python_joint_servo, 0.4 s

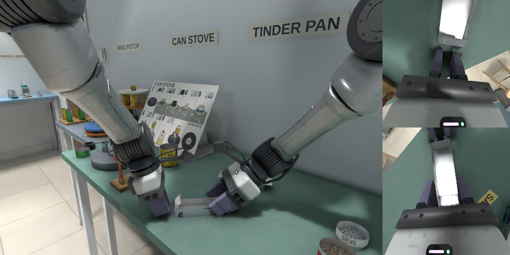R joints -31 4 -22 72 62 -48 57, 27 -17 23, -9 76 -64, 99 12 0, 43. L joints -43 -4 -7 86 14 -41 89, 12 114 19, 4 -29 -96, -99 -13 -1, 19. Torso joints 655. Base. Camera -458 16 351, 96 5 -28, 5 -100 -1
right.servo_j([-0.534, 0.072, -0.379, 1.251, 1.079, -0.833, 0.994])
right.gripper.move(0.043)
left.servo_j([-0.759, -0.065, -0.122, 1.509, 0.241, -0.716, 1.558])
left.gripper.move(0.019)
torso.move(0.655)
base.move(0.000, 0.000, 0.000)

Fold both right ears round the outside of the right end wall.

right.servo_j([-0.532, 0.071, -0.379, 1.247, 1.081, -0.832, 0.991])
right.gripper.move(0.039)
left.servo_j([-0.755, -0.066, -0.139, 1.502, 0.222, -0.709, 1.584])
left.gripper.move(0.022)
